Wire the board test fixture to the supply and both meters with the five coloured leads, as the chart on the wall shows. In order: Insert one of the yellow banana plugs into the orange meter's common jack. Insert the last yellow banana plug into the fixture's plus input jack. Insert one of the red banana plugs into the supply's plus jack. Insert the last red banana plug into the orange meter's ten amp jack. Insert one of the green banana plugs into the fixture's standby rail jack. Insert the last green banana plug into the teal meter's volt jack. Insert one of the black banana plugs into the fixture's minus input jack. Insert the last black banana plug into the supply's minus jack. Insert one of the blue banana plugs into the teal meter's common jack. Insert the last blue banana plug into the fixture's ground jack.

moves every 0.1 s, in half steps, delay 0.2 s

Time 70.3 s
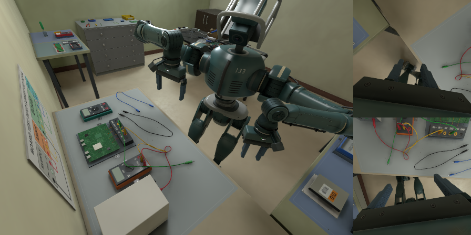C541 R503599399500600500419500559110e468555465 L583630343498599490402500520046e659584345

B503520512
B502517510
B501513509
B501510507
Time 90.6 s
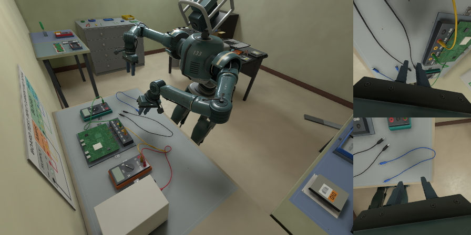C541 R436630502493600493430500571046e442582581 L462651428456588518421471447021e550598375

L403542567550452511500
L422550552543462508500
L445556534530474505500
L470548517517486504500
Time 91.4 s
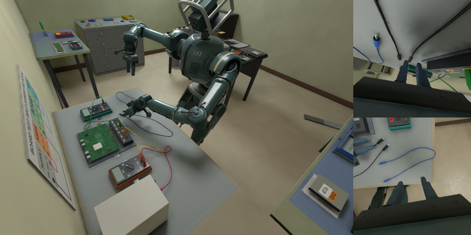C541 R436630502493600493430500571046e442583581 L435670446436571531457500410021e533622390

hold
hold
hold
L486502508
L474504515500502500500
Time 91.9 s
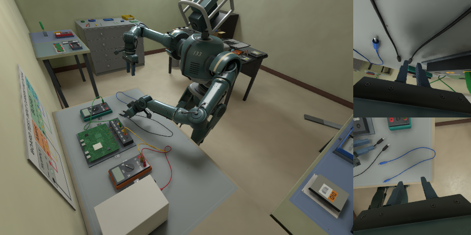C541 R436630502493600493430500571046e442583581 L435670446436571531457500410021e534623390

L469502520500504500500
L471502519500504500500
L475502517
L479506513500502500500
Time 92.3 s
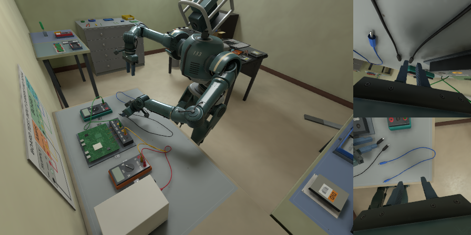C541 R436630502493600493430500571046e442583581 L431671449437571532455500411021e530623394

L490516507
L496526502
L500522500
L500512500
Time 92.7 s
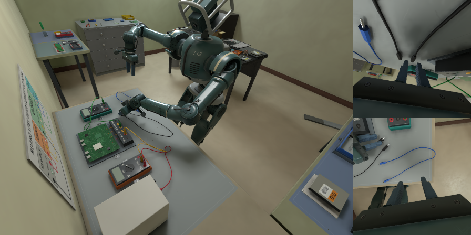C541 R436630502493600493430500571046e442583581 L426674451438571533454500411021e526624398

hold
hold
L500504500500500500479
hold
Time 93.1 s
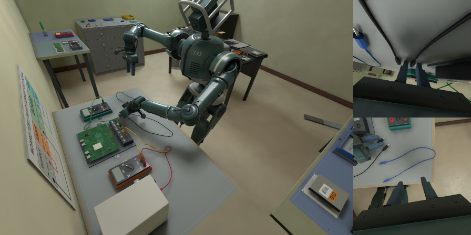C541 R436630502493600493430500571046e442583581 L426676451437571533454500411021e526625398

hold
hold
hold
hold
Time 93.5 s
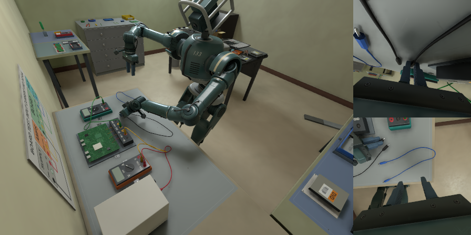C541 R436630502493600493430500571046e442583581 L426676452437570533454500411010e526625398

L501492497e498488494
L500476496497500499500
L501444493494504500500
L505420487484510504500
L510412467465520510500
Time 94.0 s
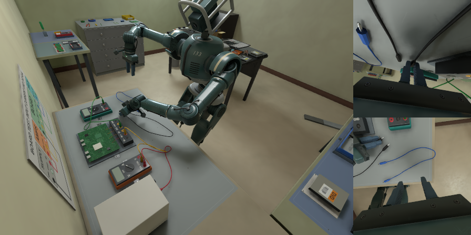C541 R436630502493600493430500571046e442583581 L427672451437571532453499412010e525623397

L515420448447530514500
L520434439438538513500
L520444439435540510500
L519452438434540508500
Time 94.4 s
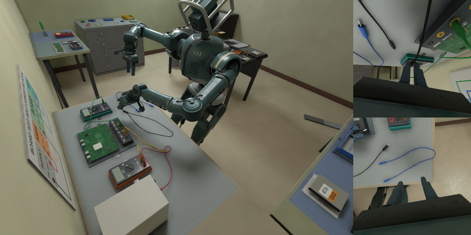C541 R436630502493600493430500571046e442583581 L430653441436574519438464431010e527607389

L519458438433540507500
L519466438434540502500e515438485
L519470438434540498500e515436489
L519474438435540495500
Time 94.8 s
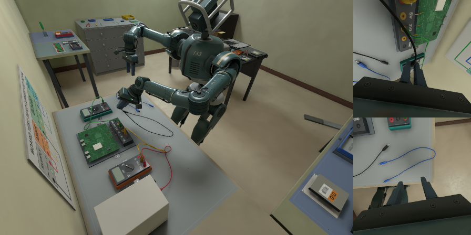C541 R436630502493600493430500571046e442583581 L433644429435576504427438472010e530596385

L521480437435540491500
L521486437436540488500
L522490439435538484500
L521496437436538482500
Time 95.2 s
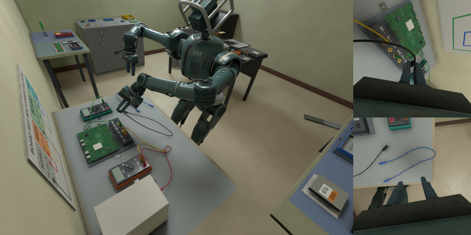C541 R436630502493600493430500571046e442583581 L438639413437576484424444533010e535582382

L519504438437538479500
L520520439440538476500
L519534447444534476500
L512548462463522483500e491504504
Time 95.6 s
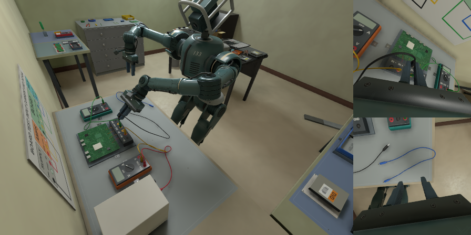C541 R436630502493600493430500571046e442583581 L442639401440573468432475569010e537577382

L506558482483510492500e486518504
L502558495495502498500e484524504
L500550500e486526504
L500538500500500500500e490524502
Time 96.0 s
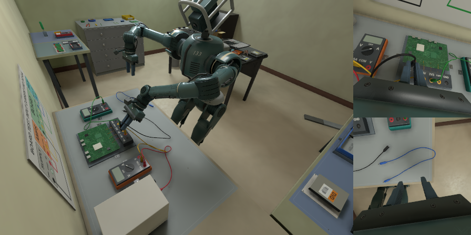C541 R436630502493600493430500571046e442583581 L445652394442571459442500582010e535579383

L500528500
L500516500
L501510502
hold
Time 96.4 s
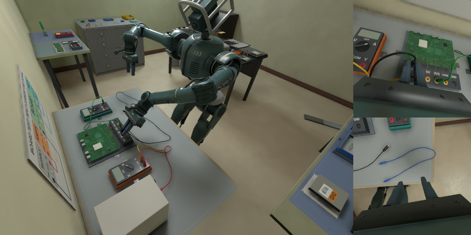C541 R436630502493600493430500571046e442583581 L445658394442571459442500582010e533582383

hold
hold
L506504504
L513508510
L516508513
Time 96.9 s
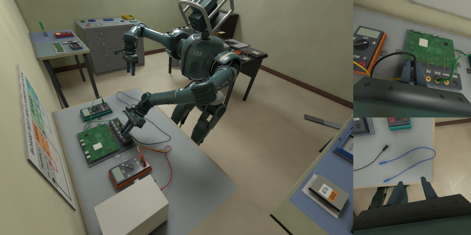C541 R436630502493600493430500571046e442583581 L445659394442571459442500582010e533583383

L516508513
L516510513499500498500
L516510513
L509510507
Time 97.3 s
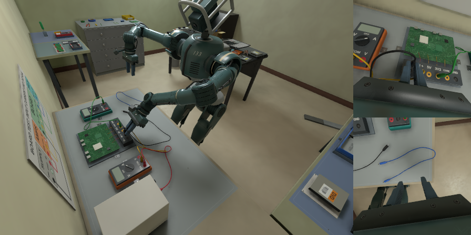C541 R436630502493600493430500571046e442583581 L448660397442571459442500582010e534584383

L503512503
L497512499
L494510496
L497510497
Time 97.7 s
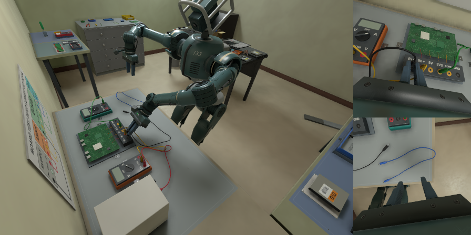C541 R436630502493600493430500571046e442583581 L450662398443571459442500582010e534585383

L500510500
L500510500
hold
hold
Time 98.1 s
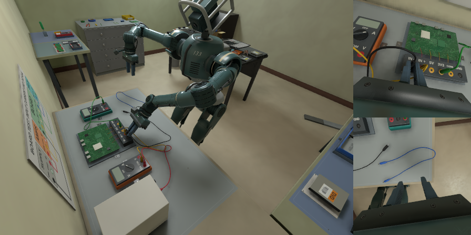C541 R436630502493600493430500571046e442583581 L449664398442571459442500582010e533587383

hold
L500508500
L500514500
L500520500
L500522500
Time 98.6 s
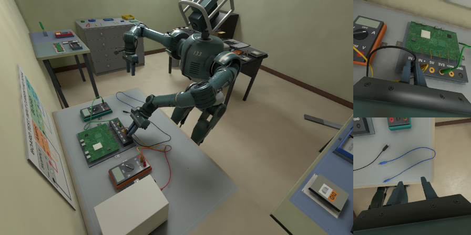C541 R436630502493600493430500571046e442583581 L449665398442571459442500582010e533587383

L500526500
L500528500
L500524500
hold
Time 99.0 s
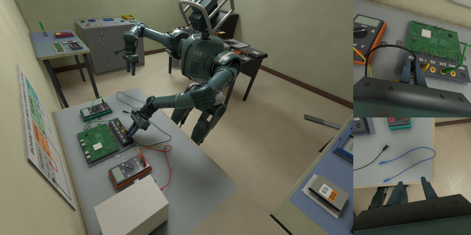C541 R436630502493600493430500571046e442583581 L449666398442570458442500581010e533589383

hold
L500516500
L500510500
L500504500
L498498501
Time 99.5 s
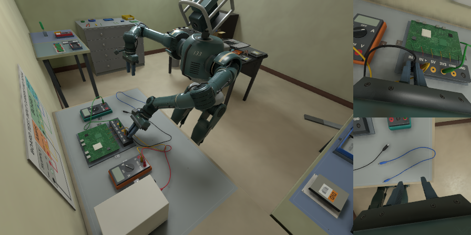C541 R436630502493600493430500571046e442583581 L449666398442570458442501581010e533589383

hold
hold
L500500500500500500510
L500500500500500500508
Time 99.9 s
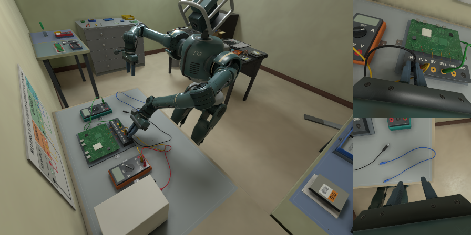C541 R436630502493600493430500571046e442583581 L449666398443571459442501582010e533588383

L500502500
L501500502
L506488504
L511474511501500502500
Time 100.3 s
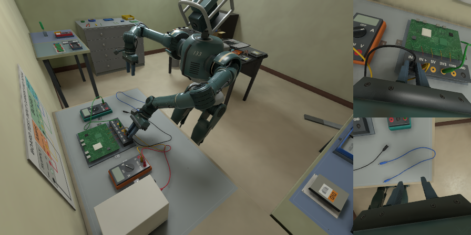C541 R436630502493600493430500571046e442583581 L449667398443571459442501582018e533588383

L520454522506496504500
L524440536514490507528
L508448549530478515500
L489470557547466524500
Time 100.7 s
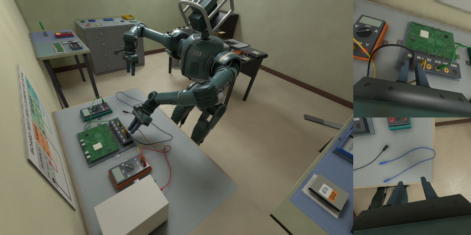C541 R436630502493600493430500571046e442583581 L453657403442571461439495579023e536583381

L477486560557460526500
L473494559559460527500e489536505
L472498557560460524500
L474500557561460520500
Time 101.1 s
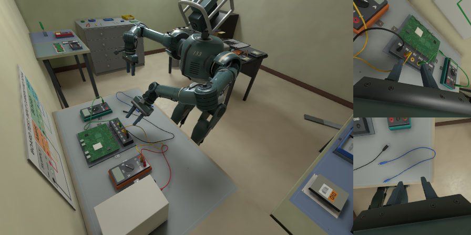C541 R436630502493600493430500571046e442583581 L450652414439574471426461554046e536587381

L473502555560458518500
L474506557561458516500
L475508558562458513500
L474508557561458511500
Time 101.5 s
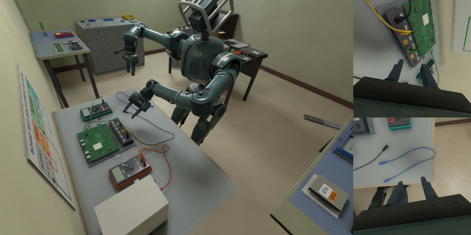C541 R436630502493600493430500571046e442583581 L444653428435575487425434498046e532599384

L472510557562458508500
L474512557562458504500
L475516558562460502500
L474518557562460502500
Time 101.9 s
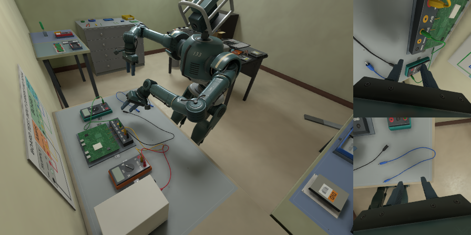C541 R436630502493600493430500571046e442583581 L439655439433575499435441451046e530608387

L476522556562460498500e492552534
L475526554561460496500
L479540548552466495500
L485554537542474495500
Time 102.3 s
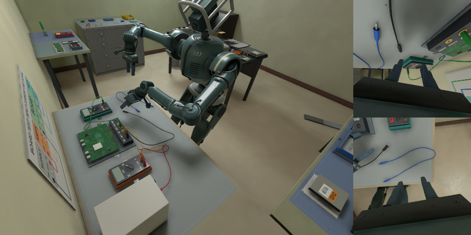C541 R436630502493600493430500571046e442583581 L433659452433573513456475414046e527621394

L491548521524486496500
L496534506508496499500
L500520500
L500510500
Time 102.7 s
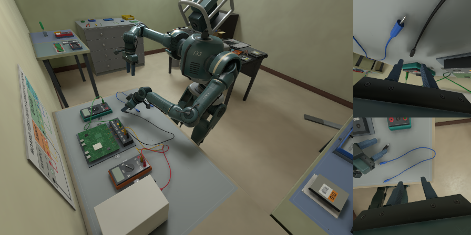C541 R436630502493600493430500571046e442583581 L430668458432571521471500404046e527632402

L500504500
hold
hold
hold
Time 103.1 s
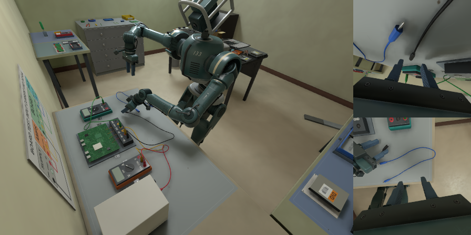C541 R436630502493600493430500571046e442583581 L430671458432571521471500404046e527633403

L500508504500502500475
L499516507500506500500
L499522507
L499522503
L500518500
L500510500
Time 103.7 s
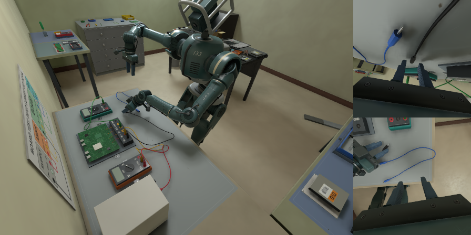C541 R436630502493600493430500571046e442583581 L430673459433571522468500405026e527634404

hold
L500506500
L500506500500500500479
hold
hold
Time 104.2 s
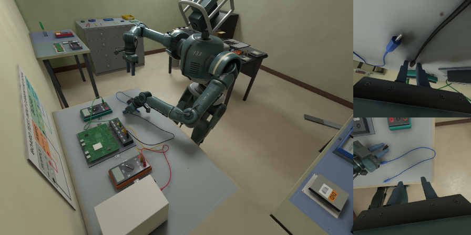C541 R436630502493600493430500571046e442583581 L430675460433570522468500405021e528635404

hold
hold
hold
hold
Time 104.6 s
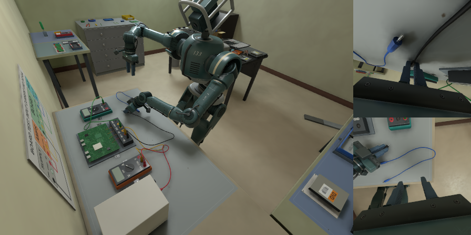C541 R436630502493600493430500571046e442583581 L430675460432570523468500405010e528635404

hold
L498492496
L500476496
L507446486499496498500
L520426470499494498500
L540430440501488497500e531466446
L558444410500482496500
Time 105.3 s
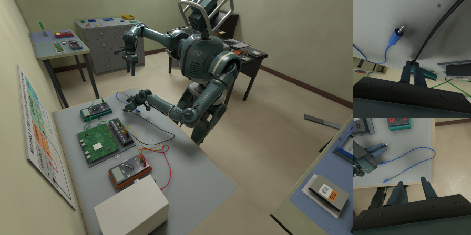C541 R436630502493600493430500571046e442583581 L431670458433571521469500405010e528633402

L567458396500480496500
L570468392500480496500
L572476389500480496500
L572480387499478498500
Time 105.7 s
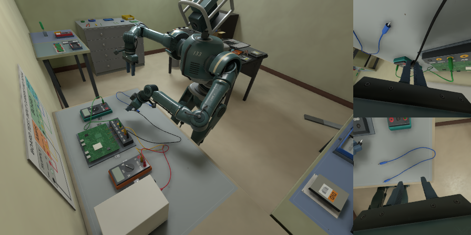C541 R436630502493600493430500571046e442583581 L444656438432573512483501402010e543625386

L572484387499476498500e598468459
L574486386499478498500
L574488386499478498500
L572494389501478497500
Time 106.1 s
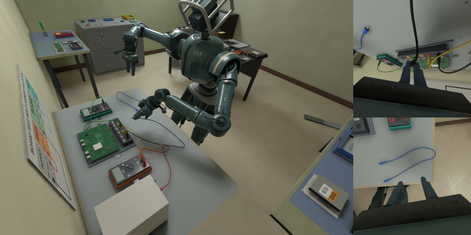C541 R436630502493600493430500571046e442582581 L459651413432574501499500400010e565619377

L572498387499478498500
L574500386498478501500
L574502386498478501500
L574506386500478500500
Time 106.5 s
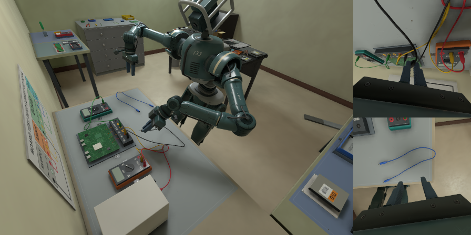C541 R436630502493600493430500571046e442582581 L473650392434575491514500401010e581613375

L574510386500476500500
L572512389499476503500
L572516389497478503500
L572520389499478503500
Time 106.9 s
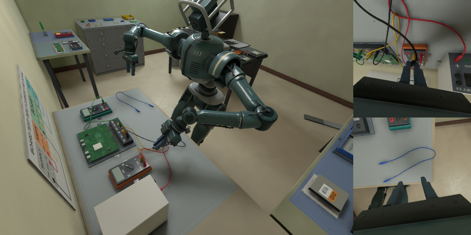C541 R436630502493600493430500571046e442582581 L489651367436574479531500405010e599605377

L572526389499478503500
L571532392497478503500
L563538397497480503500
L549540405499482503500
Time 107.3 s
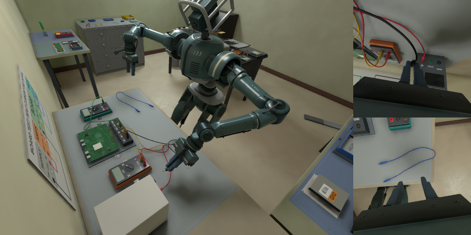C541 R436630502493600493430500571046e442582581 L505656342439572468546500411010e609598380

L520542429498488501500
L497538451498494501500e469524487
L486528471
L485514485
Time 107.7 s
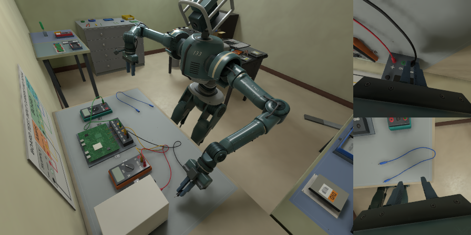C541 R436630502493600493430500571046e442583581 L515666321442571460557500418010e606602379

L491510495
L497506497
hold
hold
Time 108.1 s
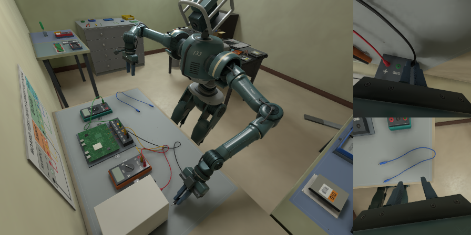C541 R436630502493600493430500571046e442583581 L512669318442570459558500418010e603604378

hold
L490496498
L482494493502498499500
L477494492
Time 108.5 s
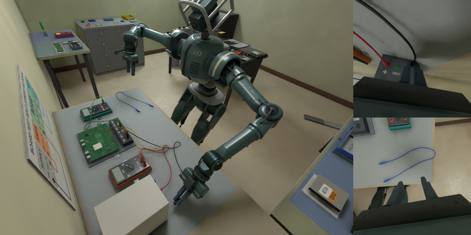C541 R436630502493600493430500571046e442583581 L512669317442571459558500418010e603604378

L479494491
L483496492
L489500494
L491504495
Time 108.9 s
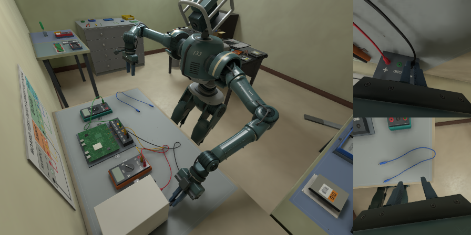C541 R436630502493600493430500571046e442583581 L508668316443571459558500419010e599606377

L491506495
L491502493
L491500493
L483500490
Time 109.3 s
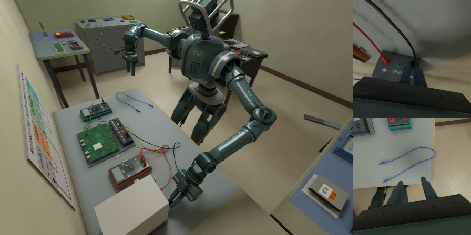C541 R436630502493600493430500571046e442583581 L506669314443571459558500419010e597607376

L480500489
L479500487
L477502486
L480502489
